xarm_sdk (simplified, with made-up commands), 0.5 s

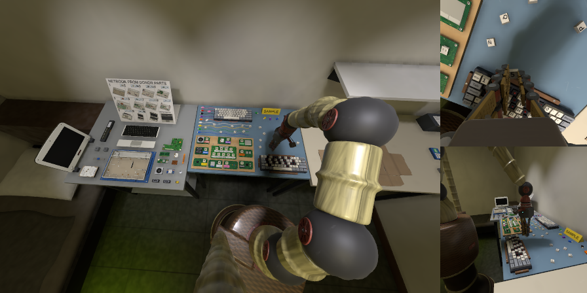R 566 110 74, 0 1 -100, 81 -59 0, 15. Base. Camera 34 222 919, 40 20 -89, 46 -89 0
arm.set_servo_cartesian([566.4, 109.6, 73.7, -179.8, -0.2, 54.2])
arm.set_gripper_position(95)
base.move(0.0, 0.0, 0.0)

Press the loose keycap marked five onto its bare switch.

arm.set_servo_cartesian([532.0, 61.4, 62.0, -179.6, 0.2, 25.7])
arm.set_gripper_position(65)
base.move(0.1, 0.0, 0.0)
